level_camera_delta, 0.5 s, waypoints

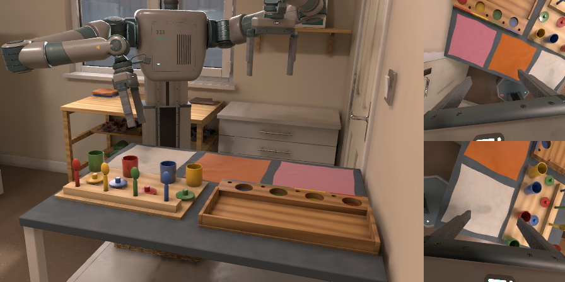R -247 358 1317, 25 95 -19, -8 -17 -98, 128. L 192 172 1291, 0 100 0, -97 0 -25, 128. Base. Camera 505, 1 30 95, 100 -3 0

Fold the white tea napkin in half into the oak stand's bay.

R454508556524522526500 L497503499500499500500 B500500500
